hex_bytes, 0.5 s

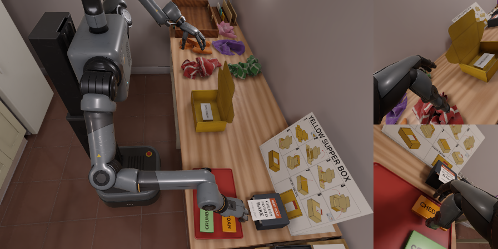R 226 881 270, 5 100 1, 100 -5 -4, 62, tips 17 8 123, 27 86 125, 6 86 124, -16 86 121. L 76 686 1116, 18 97 -19, -94 22 25, 96, tips 17 12 122, 29 -106 123, 6 -107 125, -18 -107 121. Base. Camera 1743, 5 78 62, 100 -6 0

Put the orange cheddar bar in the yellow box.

8027F590A7EE7EE7FF5B3800800800800800800800800800800800800800800800800800800000800800800800800800800800800800800800800800800
